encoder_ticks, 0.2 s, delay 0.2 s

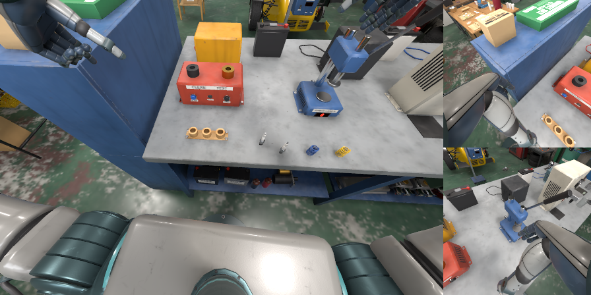R joints 149 40 59 71 73 115 -126, 576 -244 1296, 15 48 -87, 50 -79 -35, 93, tips 15 -10 122, 21 103 119, 4 105 123, -13 105 119, -28 101 98. L joints 159 71 72 112 37 154 -126, 407 292 1258, 27 -42 -87, -28 -90 34, 65, tips 15 10 122, 16 -103 119, 6 -36 87, -9 -31 79, -18 -32 71. Torso joints 789. Camera 117 8 1429, 50 6 -86, 11 -99 0
3743,2503,2724,2857,2878,3361,609,93,15,-10,122,21,103,119,4,105,123,-13,105,119,-28,101,98,3853,2857,2865,3321,2474,3805,613,65,15,10,122,16,-103,119,6,-36,87,-9,-31,79,-18,-32,71,789

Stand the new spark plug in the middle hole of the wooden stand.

3744,2503,2724,2856,2878,3361,608,93,15,-10,122,21,103,119,4,105,123,-13,105,119,-28,101,98,3828,2789,2844,3348,2501,3651,737,65,15,10,122,16,-103,119,7,-36,87,-9,-31,79,-18,-32,71,789
